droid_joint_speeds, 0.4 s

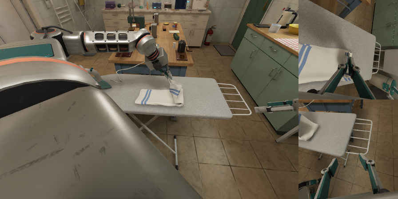R joints 82 11 -81 53 -97 67 -54, 740 26 1009, 22 61 -77, 94 -34 -1, 72. L joints 88 83 -91 114 -122 63 66, 580 470 1020, 57 -12 -81, 58 -64 50, 3. Torso joints 338. Camera 93 63 1429, 46 55 -69, 77 -64 0

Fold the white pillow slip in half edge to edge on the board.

[0.00, 0.00, 0.00, 0.00, 0.00, 0.00, 0.00, 0.50, 0.00, 0.06, 0.05, -0.14, 0.51, -0.16, -0.47, 0.96, 0.000]
